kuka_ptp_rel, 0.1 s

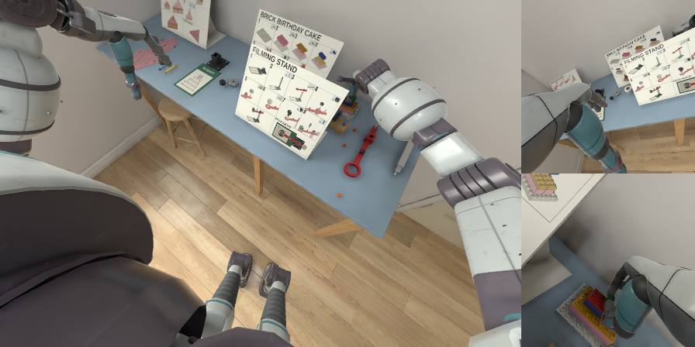R joints 78 28 -66 69 25 -56 53, 947 -177 62, 13 -5 -99, 99 -9 13, 2, tips 24 42 132, 27 73 134, 9 56 79. L joints 16 57 30 136 62 -96 24, 493 449 347, 0 0 -100, -100 0 0, 119, tips 21 14 152, 30 -130 154, 6 -130 154. Torso joints 495. Base. Camera 162 19 679, 39 13 -91, 31 -95 0

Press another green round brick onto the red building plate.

R: PTP_REL {A1 -0.05, A2 -0.06, A3 0.01, A4 -0.14, A5 -0.04, A6 0.11, A7 -0.02}
R: GRIP(2.9)
R: SET_thumb({thumb_x 0.0, thumb_y -1.5, thumb_z 0.5})
R: SET_index({index_x 0.0, index_y 1.5, index_z 0.5})
L: PTP_REL {A1 0.03, A2 0.03, A3 -0.05, A4 -0.02, A5 -0.01, A6 0.02, A7 0.02}
